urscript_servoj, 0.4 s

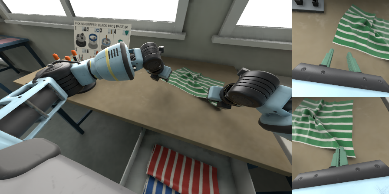R joints 114 37 -74 108 48 -87 67, 630 -161 836, 62 -1 -79, -1 -100 1, 2. L joints 120 28 -78 90 57 -71 46, 693 94 853, 60 -18 -78, -29 -96 0, 42. Torso joints 259. Base. Head 20 45. Camera 234 28 1161, 66 24 -71, 34 -94 0
servoj([1.9863, 0.6492, -1.2864, 1.8920, 0.8371, -1.5221, 1.1691]) # right
rq_move(251) # right
servoj([2.0955, 0.4894, -1.3597, 1.5700, 1.0010, -1.2471, 0.8081]) # left
rq_move(157) # left
set_torso([0.259])
set_base([0.000, 0.000, 0.0000])
set_head([0.3475, 0.7853])

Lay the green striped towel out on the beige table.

servoj([1.9884, 0.6498, -1.2847, 1.8931, 0.8395, -1.5229, 1.1676]) # right
rq_move(249) # right
servoj([2.0861, 0.4382, -1.3611, 1.4451, 0.9891, -1.1812, 0.7432]) # left
set_torso([0.258])
